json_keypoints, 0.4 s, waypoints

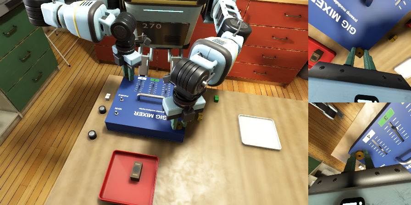R 437 -127 908, -1 -1 -100, 69 72 -1, 24. L 663 68 910, -1 0 -100, -34 94 0, 25. Base. Camera 1014 -5 1420, -65 -2 -76, -5 100 2
{"right": {"points": [438.0, -125.5, 1027.9, 421.4, -142.6, 908.2, 452.0, -110.4, 907.6]}, "left": {"points": [664.5, 68.8, 1030.0, 655.3, 89.4, 910.1, 670.6, 47.4, 910.0]}, "base": [0.0, 0.0, 0.000]}

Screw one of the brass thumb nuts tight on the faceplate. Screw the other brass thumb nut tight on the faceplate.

{"right": {"points": [438.9, -124.8, 1028.1, 427.5, -125.6, 908.2, 447.4, -127.3, 908.0]}, "left": {"points": [664.3, 69.3, 1030.4, 668.3, 77.1, 910.3, 657.7, 60.1, 910.5]}, "base": [-0.1, 0.0, 0.001]}
